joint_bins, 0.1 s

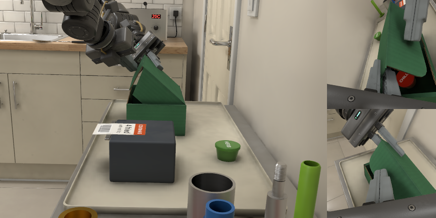R joints 97 15 -112 103 -18 -18 -96, 568 91 992, 37 72 -59, 92 -22 32, 0. L joints 88 47 -118 102 8 4 -151, 625 138 981, 48 -81 -33, -66 -8 -75, 6. Torso joints 727. Base. Camera 754 -841 1147, -10 96 -27, 99 12 3

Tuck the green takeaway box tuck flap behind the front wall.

128 128 128 128 128 127 127 11 128 128 128 128 128 128 128 10 128 128 128 128
